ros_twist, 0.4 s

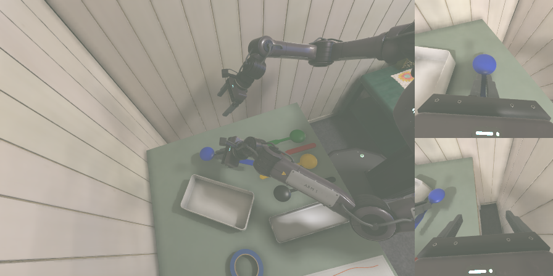R 683 -309 131, 67 6 -74, 9 -100 0, 100. L 739 -100 74, 68 -28 -68, -38 -92 0, 11. Camera 647 254 879, 14 -48 -87, -97 9 -20

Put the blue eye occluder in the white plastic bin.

right_twist: {linear: {x: 0.000, y: 0.000, z: 0.000}, angular: {x: 0.00, y: 0.00, z: 0.00}}
right_gripper: {position: 0.100}
left_twist: {linear: {x: 0.011, y: 0.043, z: 0.057}, angular: {x: 0.05, y: 0.00, z: 0.00}}
left_gripper: {position: 0.000}
